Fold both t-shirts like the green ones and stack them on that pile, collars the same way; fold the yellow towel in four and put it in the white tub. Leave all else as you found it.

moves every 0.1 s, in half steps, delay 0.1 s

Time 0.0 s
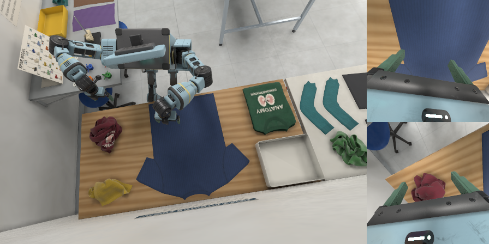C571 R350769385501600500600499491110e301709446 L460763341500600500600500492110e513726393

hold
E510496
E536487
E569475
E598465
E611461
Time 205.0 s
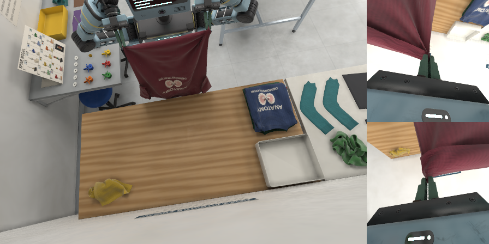C571 R415682411518561423597500523005e347698442 L520680427505562422600500507004e574697473

R499580506523500505500e479518505 L501568504522500501500e517514510
R497578506523500505500e482520501 L501568506522500501500e517512510
R497578504523500505500e487526492 L499566506524498501500e512516502
R500578502523500505500e491528489 L500568502524500501500
R500578500523500505500e496528487 L500570498524500501500
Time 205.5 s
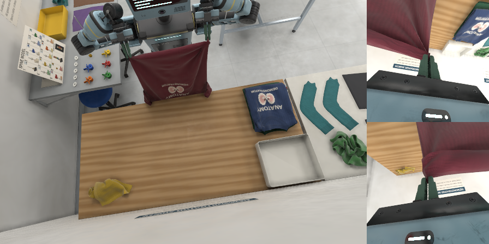C571 R414704412514577438597500522005e343704441 L520699428505577437600500507004e578701474

R500576500523500505500e490522497 L502568498524500503500e510520497
R500578498525498506500e488516502 L500568498526500504500e508520497
R500576498523500505500e492518497 L500568498524500501500e508516499
R499576496523500505500 L501568496524500501500e506512501
R501572494523500505500 L501564494524500501500e506516497
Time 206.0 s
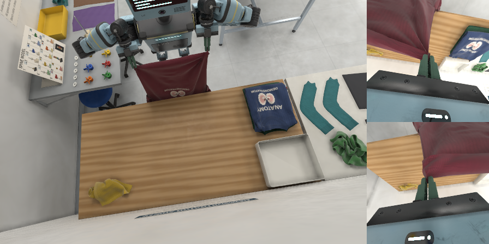C571 R414725412510590457597500522005e341710440 L520718428503590457600500507004e581707473

R501556494520500505500 L501552494518500500500
R501538496512500504500 L501534496512498502500
R500520500 L500516500506498501500
R500506502502500500500
hold
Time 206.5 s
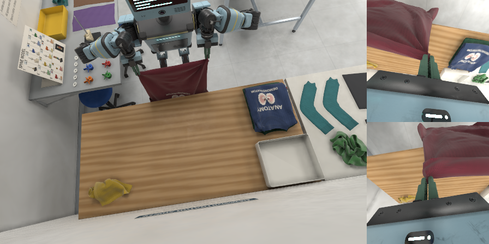C571 R415739411507595471597500522005e341716437 L520730427502596471600500507004e582711471

L500500500
hold
E500501
R500498500 E500514
E500541
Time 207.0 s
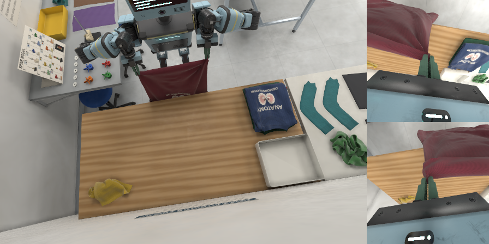C571 R415739411507596471597500522005e341716437 L520730427502596470600500507004e582711471

E500573
E500597
E500601
E500584
E500553
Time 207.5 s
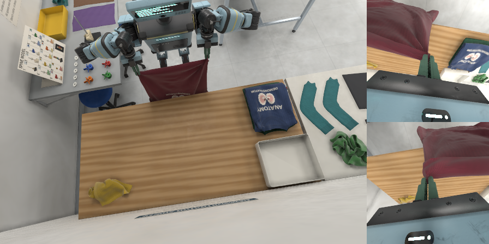C571 R415739411507596471597500522005e341716437 L520730427502596470600500507004e582711471

hold
hold
hold
hold
hold
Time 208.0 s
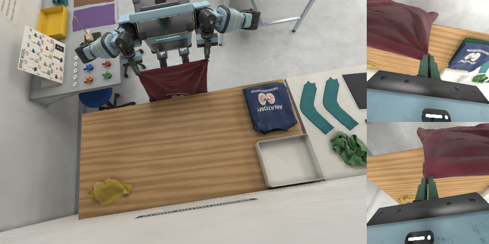C571 R415739411507596471597500522005e341716437 L520730427502595470600500507004e582711471

hold
hold
hold
hold
hold
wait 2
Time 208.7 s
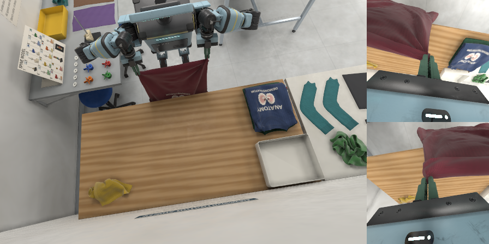C571 R415739411507596471597500522005e341716437 L520730427502596470600500507004e582711471

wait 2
R500500498 L500502498
R502508488 L504508484
R503516476498498500500 L506518469
R507524463 L507530450498500500500
R508532455498500500500 L509538439
R509534451496500499500 L511542437496500499500
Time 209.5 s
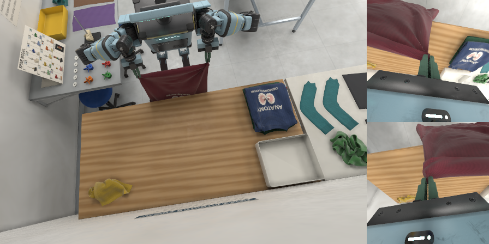C571 R415742406507595471597500523005e342718435 L521734420502595470600500507004e582713469

R507534450 L511542437
R507534450496500499500e508514489 L510542439496500499500e496516487
R507536448496500499500e510514489 L509544439496500499500
R509536449496500499500e512514488 L509544439496500499500
R509536451496500499500 L509546439496500499500
